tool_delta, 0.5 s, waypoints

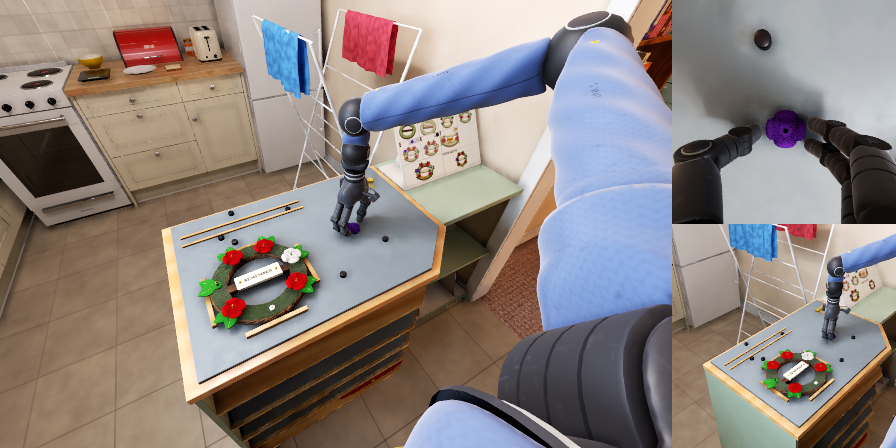R 52 645 701, 0 100 0, -67 0 -75, 56, tips 0 -40 177, 15 39 178, -15 39 178. Base. Camera 683, 0 68 73, 100 0 0

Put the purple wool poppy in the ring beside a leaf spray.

R500500504500500500476t500513498i500491499m500491499 B500500501
